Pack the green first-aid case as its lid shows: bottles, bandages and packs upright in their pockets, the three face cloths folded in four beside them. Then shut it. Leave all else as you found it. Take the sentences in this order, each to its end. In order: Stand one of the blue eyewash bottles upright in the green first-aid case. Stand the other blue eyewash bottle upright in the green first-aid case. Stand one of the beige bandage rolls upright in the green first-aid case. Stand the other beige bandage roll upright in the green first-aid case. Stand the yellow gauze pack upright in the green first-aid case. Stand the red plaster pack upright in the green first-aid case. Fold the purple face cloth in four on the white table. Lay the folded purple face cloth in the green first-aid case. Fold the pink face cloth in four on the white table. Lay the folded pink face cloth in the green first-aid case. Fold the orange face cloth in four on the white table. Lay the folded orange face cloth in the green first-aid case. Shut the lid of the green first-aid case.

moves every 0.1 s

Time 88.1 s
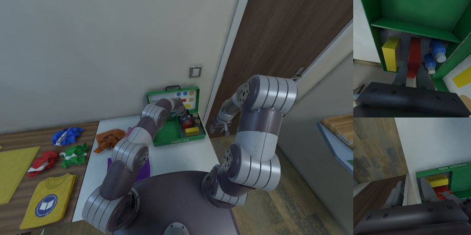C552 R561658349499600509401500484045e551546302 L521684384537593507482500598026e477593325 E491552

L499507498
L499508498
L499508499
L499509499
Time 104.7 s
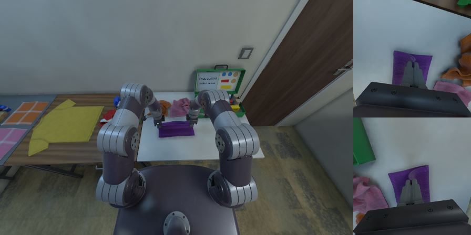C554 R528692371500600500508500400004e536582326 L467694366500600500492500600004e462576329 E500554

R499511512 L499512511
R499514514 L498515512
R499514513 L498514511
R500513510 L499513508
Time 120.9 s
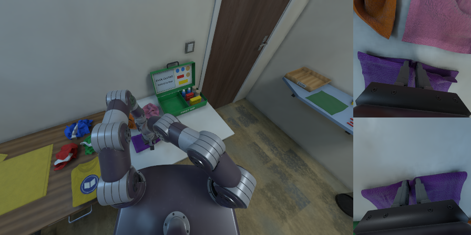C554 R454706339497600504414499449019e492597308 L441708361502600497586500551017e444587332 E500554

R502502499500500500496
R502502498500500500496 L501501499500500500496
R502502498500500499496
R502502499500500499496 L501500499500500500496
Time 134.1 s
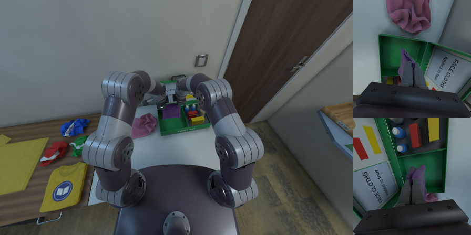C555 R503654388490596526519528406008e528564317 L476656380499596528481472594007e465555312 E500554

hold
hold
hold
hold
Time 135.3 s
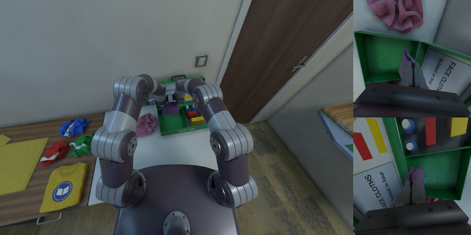C555 R501663401488594532519534408008e526575325 L474665393497594534481466592007e465565321 E500554

R498515516504500500500 L497515517
R498515514 L497515514502500500500
R499514510 L498514510502500500500
R500513506 L499512507
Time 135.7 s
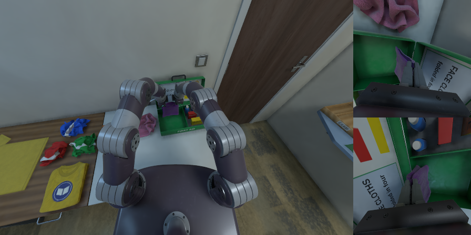C555 R500670408488593535519536409008e525584329 L473672400497593536481464591007e465572326 E500554

R501511502 L500510503
R501510499 L500509499
R501508495501500500500 L501508495
R502506492 L502506493
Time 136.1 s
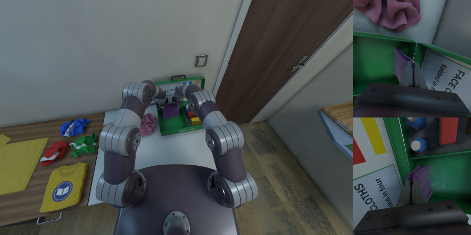C555 R500675408488593535519537409008e525587330 L473677400497593537481463591007e466575328 E500554

R503504491 L502505490
R503504489 L502505489
R502505488 L502504489500500500500
R502504488499500500500 L502504488
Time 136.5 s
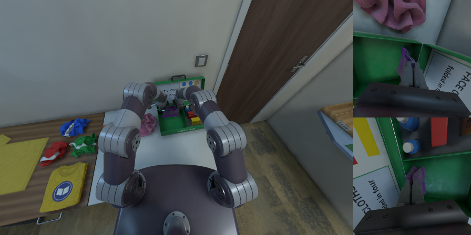C555 R501678404488593535519537409008e525585329 L474679396497593537481463591007e466575327 E500554

R502504487 L502504487499500500500
R503503488 L502504488
R502501492500500499500 L501501492
R501500497
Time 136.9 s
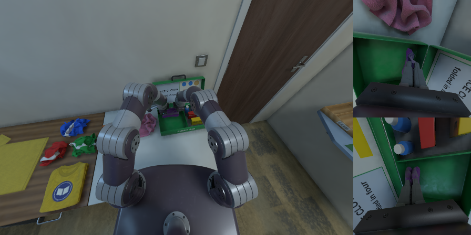C555 R502679399488593534519536409008e525583327 L474681392497593536481464592007e467574326 E500554

hold
hold
hold
L500499499
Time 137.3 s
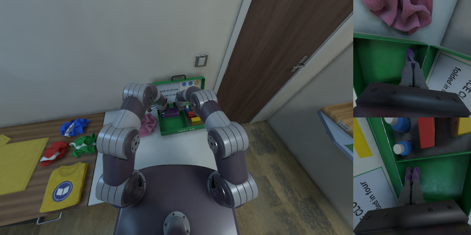C555 R502679399489593534519536408008e525583327 L474681392497593536481464592007e467574326 E500554

L500499498
R501498494 L501498494
R502497490 L502497490500499500500
R503497488499499500500 L502496488
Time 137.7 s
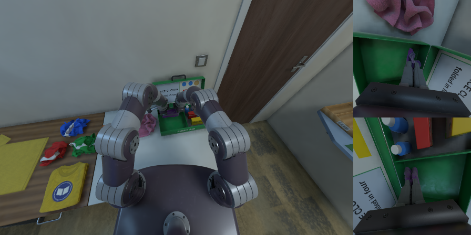C555 R502679397489593534519536409008e526582326 L475680389497593536481465592007e467573324 E500554

R503497487 L502497487499500500500
R503497488 L502498488
R503498488499500499500 L502499488499500499500
R503499488 L502499488
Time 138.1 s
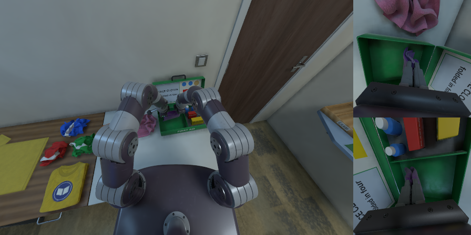C555 R503678392489594532519534408008e526578324 L476680384498594534481466592007e467571322 E500554

R503500488499500499500 L502500488499499500500
R503501488499500500500 L502501488498499500500
R503503488498500500500 L502502488498500500500
R503503489 L503503488
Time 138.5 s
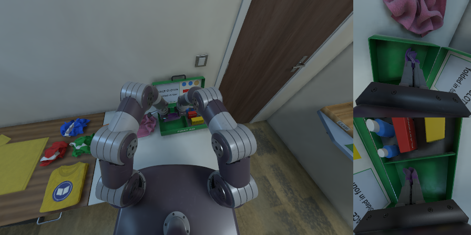C555 R504679387489595530519532407008e527577323 L477681379498595532481468593007e468569321 E500554

R502502489499500499500 L502503489499500500500
R501501493 L501501493
R501500497
hold
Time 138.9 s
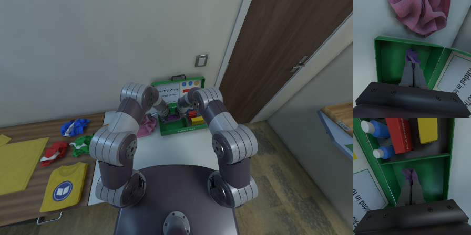C554 R505680385490595530519531407008e527576322 L477682377498595531481469593007e469569320 E500554

L500499499
hold
hold
R501503495498499499500 L500504495498499499500
R502508492496499499500 L501509492496499499500
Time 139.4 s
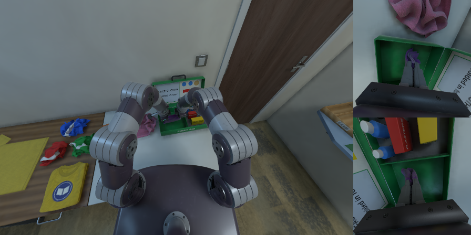C554 R505681384490595528520530407008e526576322 L478682377498595530480470593007e469570321 E500554

R502511491495500499500 L501511490495500499500
R502511490495500499500 L502510490495500499500
R502510490496500499500 L502510490495500499500
R502510490495500499500 L502511490495500499500
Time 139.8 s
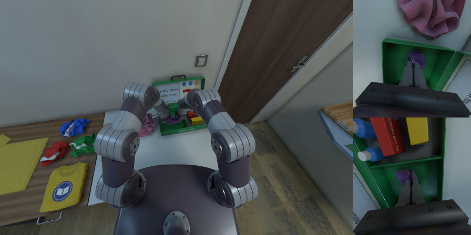C555 R506686380491597521520523405008e526580324 L478688372500597522480478596007e469572324 E500554

R502510490494500498500 L501511491495500499500
R502510491494500498500 L501510491494500499500
R502510491495500499500 L502510491494500499500
R502511491495500499500 L502511491494500499500
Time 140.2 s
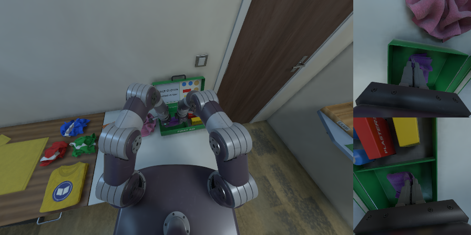C555 R506691377493599514520515403007e525582325 L479692369501599515480485597007e470575326 E500554

R502510491495500499500 L502510491495500499500
R502510492495500499500 L501510492495500499500
R502510493495500499500 L501510492495500499500
R502510493495500499500 L501510493496500499500
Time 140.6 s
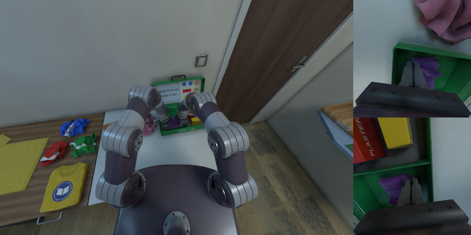C555 R507696374494600506520507402007e525586327 L480697366503600508480493598007e470579328 E500554

R502510493496500499500 L501509493496500499500
R501508494496500499500 L501509493496500499500
R501505496 L501505496
L500501498499500500500
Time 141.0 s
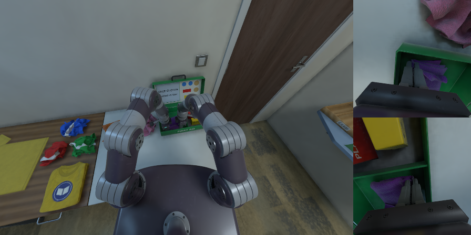C555 R507699372495600501520502402007e525589328 L480701364504600503480497598007e470582329 E500554

hold
hold
hold
R500499499500500500514 L500499499499500500514
hold
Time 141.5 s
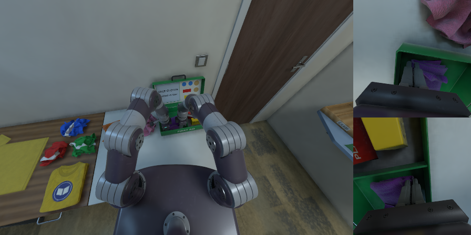C555 R507700372495600501521502402019e525589328 L480701364504600503480498598016e470582329 E500554

hold
hold
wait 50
L499500499
hold
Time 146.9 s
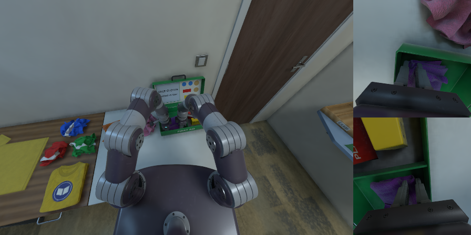C555 R507700372495600501521502402021e525589328 L480701364504600502480499598021e470582330 E500554

hold
hold
R500491499 L500490499
R500483499 L500482499
R500478498 L499479498
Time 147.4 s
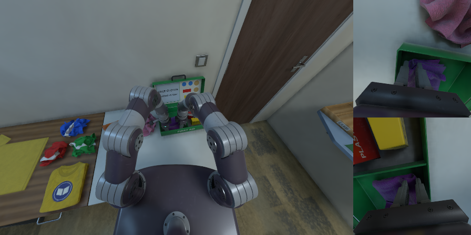C555 R507696371495600501520502402021e525587327 L480698364504600502480499598021e469579328 E500554

R501479498 L499479498
R503479499 L497478497
R505478499 L495478496
R507477498 L492478495
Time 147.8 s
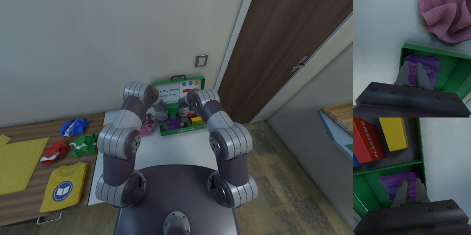C555 R509687371495600501521502402021e526579325 L479688363504600503480498598021e468571325 E500554

R508478498 L490478494
R509478497 L489478493
R509479498 L490479493
R506487498 L494487495
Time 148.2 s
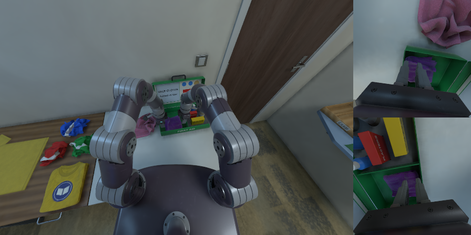C554 R512677371495600501520502402021e529572322 L474679361504600503480498598021e464564320 E500554

R502495499 L498495498
hold
hold
R505496496500501500500 L503500504500492500496
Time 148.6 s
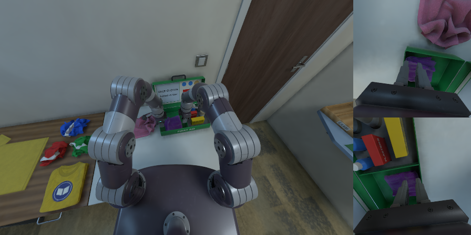C555 R513677371495600501521502402021e530572322 L474678360504600502480499598021e464563319 E500554

R509493494500502500500 L506501509501485500500
R511492493499503499500 L507501511501483499496
R511492494 L507502511500483499500
R511492494500502500500 L507502510500483499496
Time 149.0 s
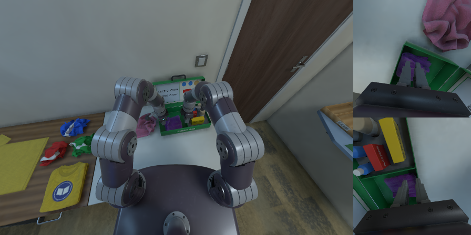C554 R517674368496600500517501402021e532568320 L476679365504600503457499590013e465565322 E500554

R511492494500503500500 L507501510500483499500
R511491493 L507501511501482499500
R511491493499502499500 L507502510501482499500
R511492493499503499500 L506501510500483499500
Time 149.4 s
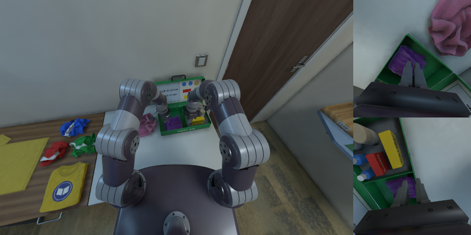C554 R522670366496600500514501401021e535565317 L479680370504600505434499575008e467568324 E500554

R510492494 L506501511500483499500
R510493493500502500500 L507501511501483499503
R510493493500503500500 L507502510500483499503
R510493490499503499500 L507502511500483499500
